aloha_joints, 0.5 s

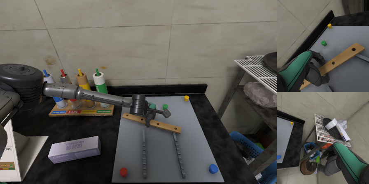R joints 29 98 -2 135 82 -78 54, 395 -301 1131, 0 0 -100, 99 -14 0, 11, tips 14 28 124, 15 65 125, 7 44 74, -10 41 66, -22 39 60. L joints 87 48 -111 102 38 -52 81, 533 171 827, 0 0 -100, -100 -3 0, 46, tips 15 -16 124, 24 -77 125, 6 -78 125, -10 -40 66, -21 -39 60. Torso joints 286. Base. Head 23 34. Camera 117 35 1353, 71 33 -62, 40 -92 -3
[1.510, 0.833, -1.932, 1.778, 0.655, -0.908, 1.417, 0.48, 0.015, -0.016, 0.124, 0.024, -0.077, 0.125, 0.006, -0.078, 0.125, -0.010, -0.040, 0.066, -0.021, -0.039, 0.060, 0.507, 1.708, -0.027, 2.361, 1.430, -1.363, 0.943, 0.12, 0.014, 0.028, 0.124, 0.015, 0.065, 0.125, 0.007, 0.044, 0.074, -0.010, 0.041, 0.066, -0.022, 0.039, 0.060, 0.286, 0.000, 0.000, 0.000, 0.409, 0.594]

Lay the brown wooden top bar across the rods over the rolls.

[1.495, 0.826, -1.932, 1.764, 0.641, -0.900, 1.425, 0.48, 0.015, -0.016, 0.124, 0.024, -0.078, 0.125, 0.006, -0.078, 0.125, -0.010, -0.040, 0.066, -0.021, -0.039, 0.060, 0.508, 1.708, -0.028, 2.361, 1.430, -1.364, 0.943, 0.12, 0.014, 0.028, 0.124, 0.015, 0.065, 0.126, 0.007, 0.044, 0.073, -0.010, 0.041, 0.065, -0.021, 0.039, 0.060, 0.286, 0.000, 0.000, 0.000, 0.410, 0.593]
